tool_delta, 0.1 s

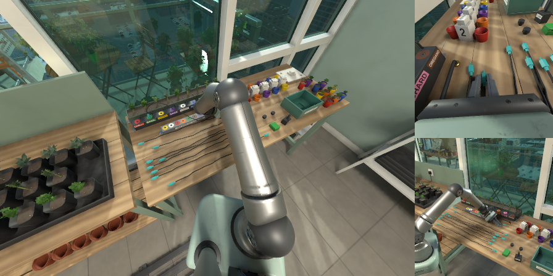R 119 653 650, 70 57 43, 53 0 -85, 13. Base. Head 11 56. Camera 669, 0 83 56, 100 0 0

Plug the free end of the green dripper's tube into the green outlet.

R508500494499499500487 B500500500 E501500
